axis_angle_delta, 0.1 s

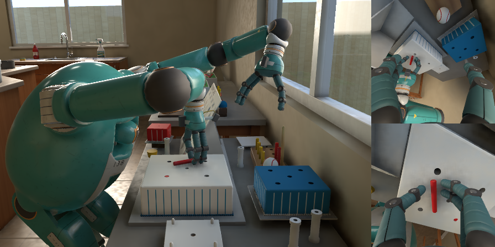R 378 -15 114, 0 0 -100, 66 -75 0, 29, tips 0 -24 146, 12 23 147, -12 23 147. L 561 80 271, -20 -38 -90, 88 -47 0, 126, tips 0 72 145, 12 -71 147, -12 -71 147. Base. Camera 623 -939 474, -27 93 -26, 96 28 -2

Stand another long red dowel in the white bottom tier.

right position: 0.0 -0.1 0.0; rotation: -0.26 0.65 -0.72 0.7; gripper: 2.0; thumb: 0.0 0.4 0.0; index: 0.0 -0.5 0.0; middle: 0.0 -0.5 0.0
left thumb: 0.0 0.1 0.0; index: 0.0 0.0 0.0; middle: 0.0 0.0 0.1
